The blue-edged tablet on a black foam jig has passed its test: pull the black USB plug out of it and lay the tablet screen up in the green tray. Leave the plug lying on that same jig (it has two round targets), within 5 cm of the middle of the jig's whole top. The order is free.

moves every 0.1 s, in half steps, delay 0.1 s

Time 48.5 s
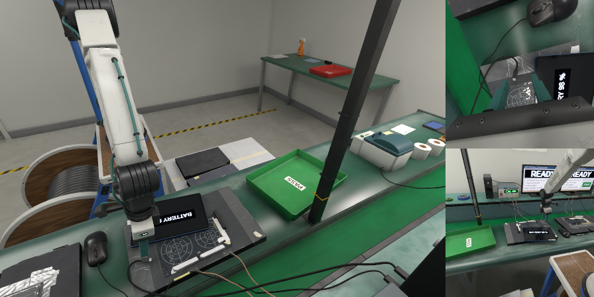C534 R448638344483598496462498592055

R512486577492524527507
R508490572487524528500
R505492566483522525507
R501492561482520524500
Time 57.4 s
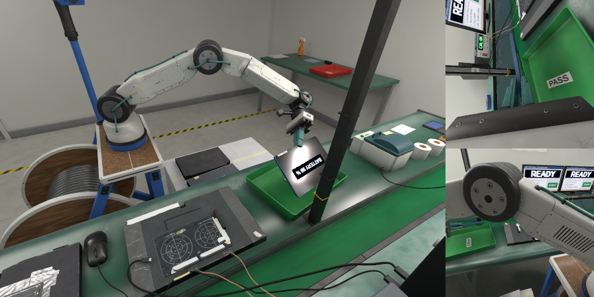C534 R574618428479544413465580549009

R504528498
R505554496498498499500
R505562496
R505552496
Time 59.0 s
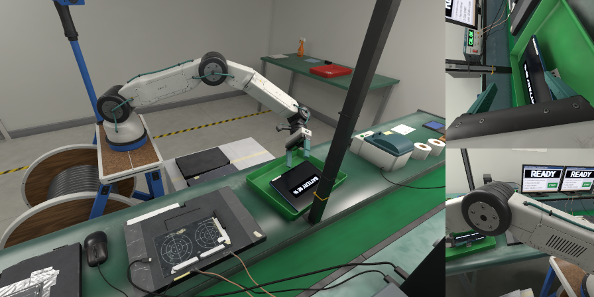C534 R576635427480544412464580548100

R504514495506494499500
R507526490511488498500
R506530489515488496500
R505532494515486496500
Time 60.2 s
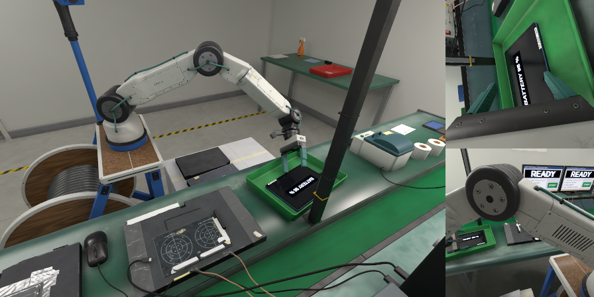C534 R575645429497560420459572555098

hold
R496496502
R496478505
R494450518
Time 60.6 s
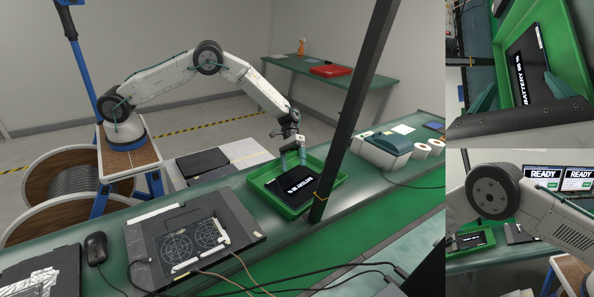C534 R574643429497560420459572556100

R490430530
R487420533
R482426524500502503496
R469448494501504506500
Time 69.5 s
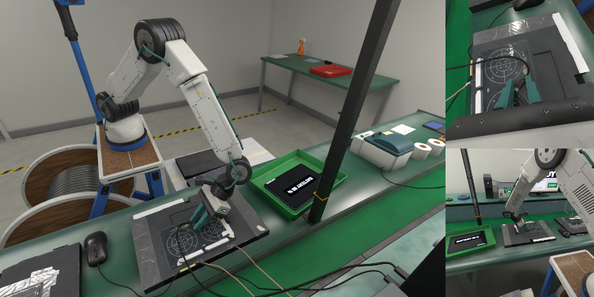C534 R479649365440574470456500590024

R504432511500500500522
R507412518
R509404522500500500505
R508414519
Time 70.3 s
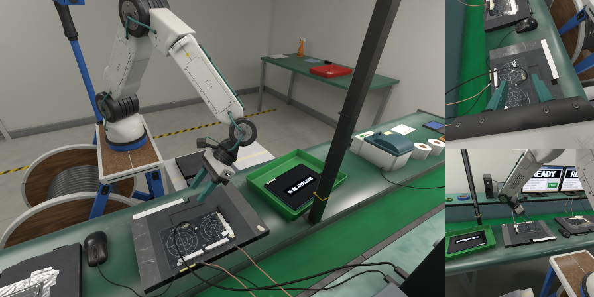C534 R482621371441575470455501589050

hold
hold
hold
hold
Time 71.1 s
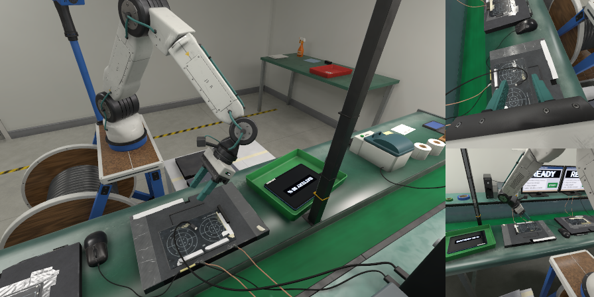C534 R482620371440574470456500590050

done
